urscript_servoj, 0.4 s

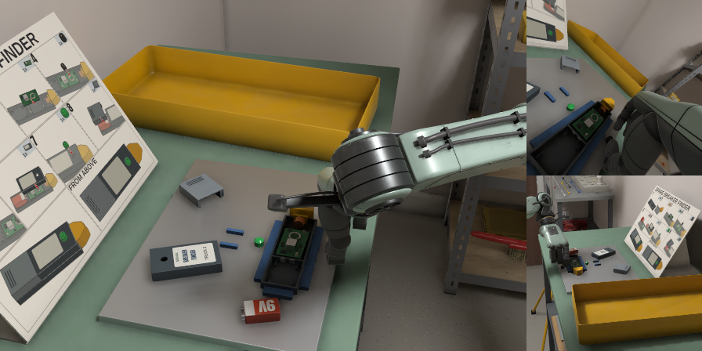R joints -14 10 82 -39 -109 109, 506 -35 27, -1 -9 -100, -23 -97 9, 10, tips 22 35 129, 23 77 131, 8 52 89, -13 49 80. Torso joints 807. Camera 722 608 600, -15 -81 -56, -98 18 0
servoj([-0.2447, 0.1788, 1.4329, -0.6890, -1.9103, 1.9110])
rq_move(232)
set_thumb([0.022, 0.035, 0.129])
set_index([0.023, 0.077, 0.131])
set_middle([0.008, 0.052, 0.089])
set_ring([-0.013, 0.049, 0.080])
set_torso([0.807])

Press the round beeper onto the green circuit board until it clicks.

servoj([-0.2448, 0.1814, 1.4129, -0.6820, -1.8960, 1.9268])
